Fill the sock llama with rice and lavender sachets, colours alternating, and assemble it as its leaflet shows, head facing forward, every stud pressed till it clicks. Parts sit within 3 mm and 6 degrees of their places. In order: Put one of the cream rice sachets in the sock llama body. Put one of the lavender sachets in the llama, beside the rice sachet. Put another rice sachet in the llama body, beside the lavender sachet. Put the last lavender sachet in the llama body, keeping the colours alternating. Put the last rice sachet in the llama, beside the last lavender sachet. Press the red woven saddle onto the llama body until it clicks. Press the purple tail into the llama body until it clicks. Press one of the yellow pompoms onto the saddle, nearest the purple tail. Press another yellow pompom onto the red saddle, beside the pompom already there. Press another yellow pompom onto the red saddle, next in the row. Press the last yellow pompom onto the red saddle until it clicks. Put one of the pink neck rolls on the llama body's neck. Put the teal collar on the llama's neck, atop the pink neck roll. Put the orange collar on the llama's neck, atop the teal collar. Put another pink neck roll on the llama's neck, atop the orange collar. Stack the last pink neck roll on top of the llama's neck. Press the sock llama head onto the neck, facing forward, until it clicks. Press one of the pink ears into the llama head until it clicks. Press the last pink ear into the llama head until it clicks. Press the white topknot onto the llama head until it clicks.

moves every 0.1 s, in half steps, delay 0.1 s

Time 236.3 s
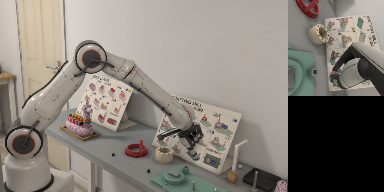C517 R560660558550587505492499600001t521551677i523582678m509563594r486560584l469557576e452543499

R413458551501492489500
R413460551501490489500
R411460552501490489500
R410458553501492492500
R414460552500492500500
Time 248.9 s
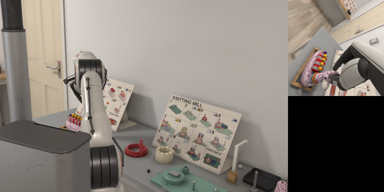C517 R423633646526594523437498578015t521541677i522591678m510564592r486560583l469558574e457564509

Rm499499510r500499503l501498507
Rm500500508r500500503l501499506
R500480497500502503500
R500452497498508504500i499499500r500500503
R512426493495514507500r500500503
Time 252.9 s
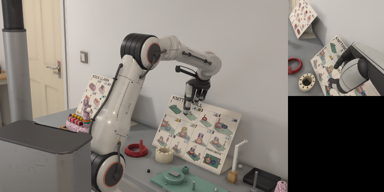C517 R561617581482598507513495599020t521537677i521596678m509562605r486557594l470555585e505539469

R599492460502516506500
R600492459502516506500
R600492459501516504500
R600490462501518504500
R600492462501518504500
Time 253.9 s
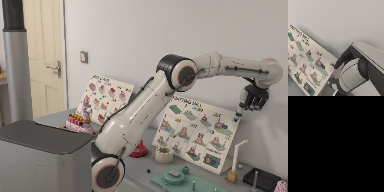C517 R616617560473595518546496588020t521537677i521596678m509562605r486557594l470555585e533556469

R574562467511534511500
R556574474513532510500
R541582478515532509500
R526592485515534509500
R516596488513534510500
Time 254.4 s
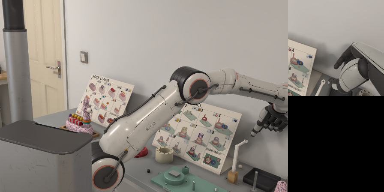C517 R634636554470588537571495570020t521537677i521596678m509562605r486557594l470555585e539561465

R504600492513532510500
R498598494512530509500
R495582494511526507500
R495554497507518505500
R495526497501510502500
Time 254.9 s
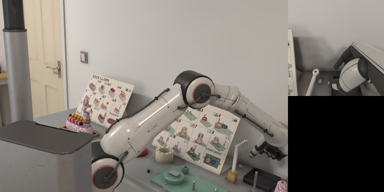C517 R636660553474580554587496549020t521537677i521596678m509562605r486557594l470555585e542564465

R494508499
hold
hold
hold
hold
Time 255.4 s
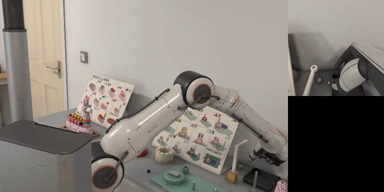C517 R635662553475580555588496547020t521537677i521596678m509562605r486557594l470555585e541564466

R496496501
R493496501
R493496501
hold
hold
R491510512
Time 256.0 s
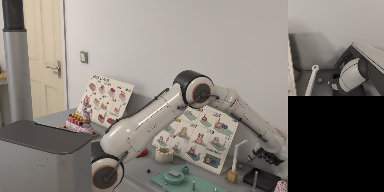C517 R635662553475580554588496547020t521537677i521596678m509562605r486557594l470555585e541564466

R483520526
R478528533
R478528533502500499500
R476528531
R478528533
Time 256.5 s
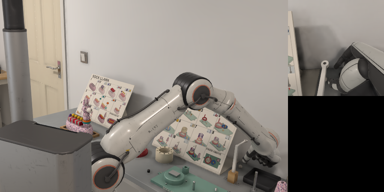C517 R630670562475580555588496547020t521537677i521596678m509562605r486557594l470555585e541567471

R481528530
R481526528
R486520518
R490518510
R495518504
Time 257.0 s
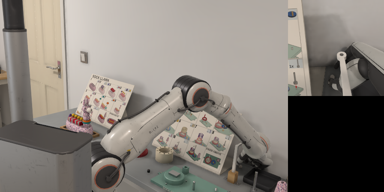C517 R626677568475580555588496547020t521537677i521596678m509562605r486557594l470555585e542570475

R496518501
R497510500
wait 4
R499498498
hold
hold
hold
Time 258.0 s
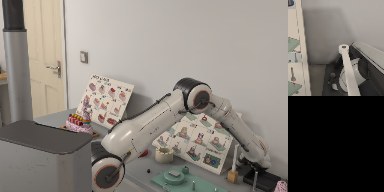C517 R626680568475580555588496547020t521537677i521596678m509562605r486557594l470555585e542572475

R499500498t500506500i500493500
R497504500
R496506498i501493500
R497504500t500505500i501493500
R499502498t500504500i501493500
Rt500505500i501493500
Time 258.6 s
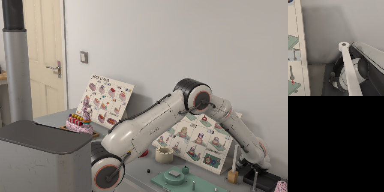C517 R626681568475580555588495547007t522545677i522585679m509562605r486557593l470555585e543572475

Rt500505500i501493500
Rt500505500i501493500
Rt500501499i500497499
Rt500505498i500494497m500500498r500500498l500500498
Rt500504498i500496498m500500497r500500497
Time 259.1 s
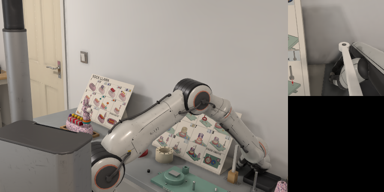C517 R626681568475580555588495547002t522547677i523580679m509562605r486557593l470555584e543572475

Rt500502500i500499500m500500499r500500499l500500499
Rt500500501i500501501m500500502r500500502l500500502
Rt500499501i500502501
Rt500498500i500502500
Rt500497500i500503500
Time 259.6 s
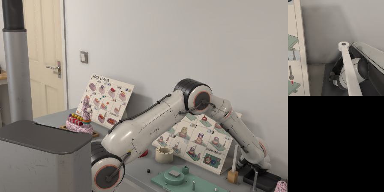C517 R626681568475580555588495547004t522546677i523582679m509562606r486557593l469555585e543572475

Rt500494500i500506500
Rt500490499i499512499l501500500
Rt500485499i499513499
Ri499509499
Rt500497500
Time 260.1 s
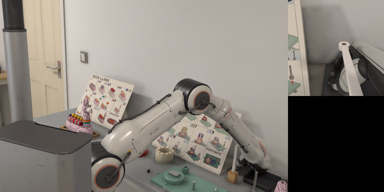C517 R626681568475580555588495547026t522532676i522595678m509562606r486557593l470555585e543572475

Rt500504500r500500501
Rt500506500
Ri499500500r500501501
hold
Rt500501500
hold
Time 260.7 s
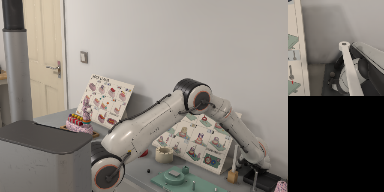C517 R626681568475580555588495547021t522537676i521596678m509562606r486557594l470555585e543572475

hold
R494502499
hold
R496502501
Rt499500500
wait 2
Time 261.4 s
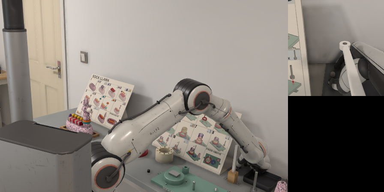C517 R626682569475580555588496547020t522537676i521596678m509562606r486558594l470555585e543573476

Rt499504500i500495500
hold
Ri500495500
Rt499504500i500495500
Ri501495500
Rt499504500i501494500
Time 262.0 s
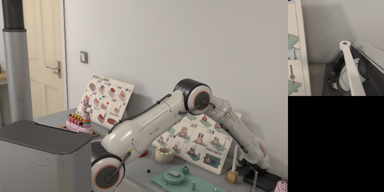C517 R626682569475580555588496547013t523541677i522589678m509562606r486558594l470555585e543573476

Rt499504500i501494500
Rt498504500i500495500
Rt498505500i500494500
Rt498505500i500494500
Rt499506500i501494500
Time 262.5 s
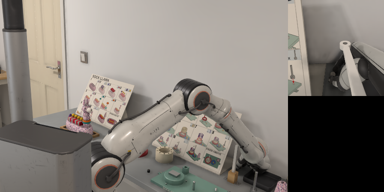C517 R626682569475580555588496547004t523546677i522581679m509562606r486558594l470555585e543573476

Rt499503499i501497499m500500499r500500499l500500499
Rt499506498i501495498m500500496r500500496l500500497
Rm500499495l501500496
Rt499509498i501492498m500500495r500500496l501501496
Rm500500495r500500496l501501496
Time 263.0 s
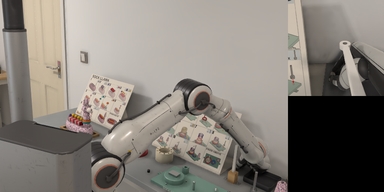C517 R626682569475580555588496547002t523547677i523580679m509561602r486557591l470556582e543573476

hold
Rm500500496r500501496l500501497
hold
Rm500501497r500501497l500501498
hold
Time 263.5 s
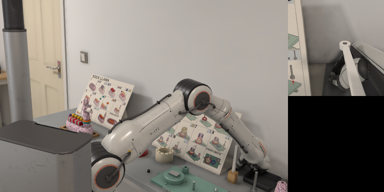C517 R626682569475580555588496547002t523547677i523579679m509563595r486558585l470558577e543573476

hold
R496494498
R496488498
R499484498t500507498i501493498r499501499
R499484498i501494498m500500501r499501500
R499490498t501506499r499500501l501500501
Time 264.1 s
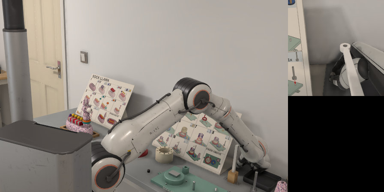C517 R626680568475580555588495547002t522547677i523580679m509563594r486559584l469558576e542571475

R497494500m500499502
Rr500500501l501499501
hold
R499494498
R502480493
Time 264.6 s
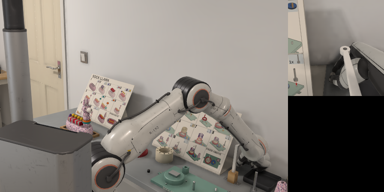C517 R626679569475580555588496547002t522547677i523580679m509562596r486559585l470557577e542571475

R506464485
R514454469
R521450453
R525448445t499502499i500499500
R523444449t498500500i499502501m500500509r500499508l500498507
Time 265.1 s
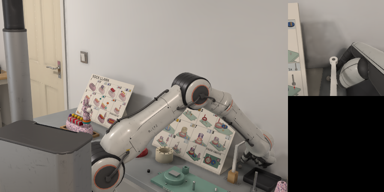C517 R630669561475580555588495546000t523553676i524574677m509562596r486559585l470557577e541565469

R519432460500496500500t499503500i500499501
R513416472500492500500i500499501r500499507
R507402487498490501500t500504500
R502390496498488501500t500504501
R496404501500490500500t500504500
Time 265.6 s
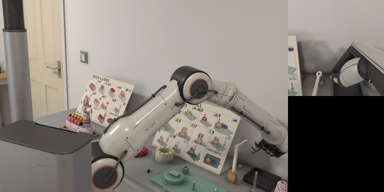C517 R634647553472580554586495551000t521556676i523575679m509562605r486557594l469555584e537558463

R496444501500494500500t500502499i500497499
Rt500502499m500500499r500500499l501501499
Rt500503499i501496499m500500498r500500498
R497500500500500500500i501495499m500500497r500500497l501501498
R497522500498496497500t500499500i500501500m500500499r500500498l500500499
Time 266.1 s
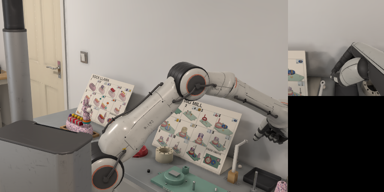C517 R634638553470580552584496554000t521556677i523574679m509562604r486557593l470556583e536557463

R495550504496492495500t500488500i498514501m500500501r500500501l500500501
R496572508495488497500t500481500i498520501m500500503r500500502
R496580508495488497500i498519499r500500502
R493582511495488497500
R490572516496488495500
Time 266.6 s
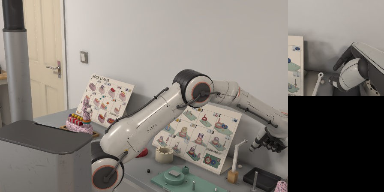C517 R633655554468583545578496562018t521539677i522593679m509562606r486557593l470556584e543567467

R486558521
R483544526
R481534530499500498500
R480532533
R478532537
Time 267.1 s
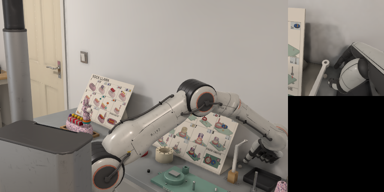C517 R630669561467585542575496566020t521537677i522595678m509562606r486557594l470556584e545573472

R479530535
R483524524
R490518513
R495516507
R495516504
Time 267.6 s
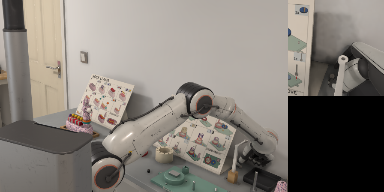C517 R626677569468585542575496566020t521537677i522595678m509562606r486557594l470556584e545576475

R496510501
hold
hold
R500502500t500504500i500498500
R500508500m499500499
